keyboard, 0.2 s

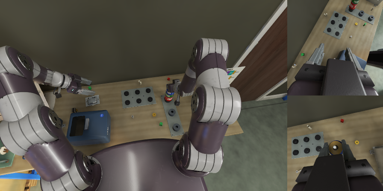R 180 725 528, -11 76 65, 99 0 16, 42. L -295 628 445, 59 76 27, 41 0 -91, 69. Base. Camera 905, 0 85 53, 100 0 0

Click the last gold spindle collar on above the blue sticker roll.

R> f2 x12
